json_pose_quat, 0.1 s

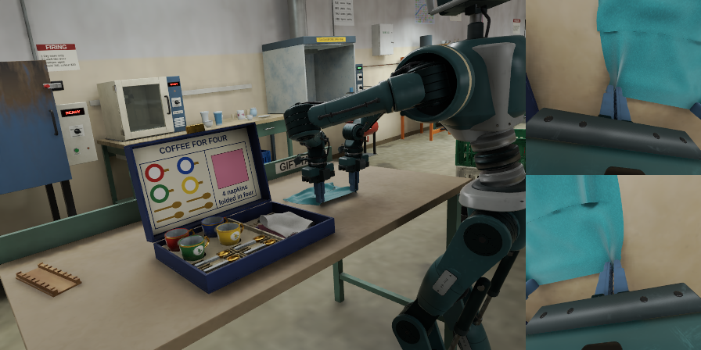R 437 -14 28, 1 2 -100, -18 -98 -2, 4. L 463 154 27, 0 -2 -100, -15 -99 2, 2. Base. Camera -374 1139 449, 73 -64 -24, -67 -73 -10
{"right": {"position": [0.437, -0.014, 0.028], "rotation": [0.012, -0.996, 0.090, -0.005], "gripper": 0.004}, "left": {"position": [0.463, 0.154, 0.027], "rotation": [0.009, 0.997, -0.077, 0.000], "gripper": 0.002}, "base": [0.000, 0.000, 0.000]}

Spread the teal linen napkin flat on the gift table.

{"right": {"position": [0.437, -0.020, 0.028], "rotation": [0.000, -0.996, 0.093, -0.004], "gripper": 0.006}, "left": {"position": [0.464, 0.161, 0.027], "rotation": [-0.002, 0.997, -0.073, -0.001], "gripper": 0.000}}
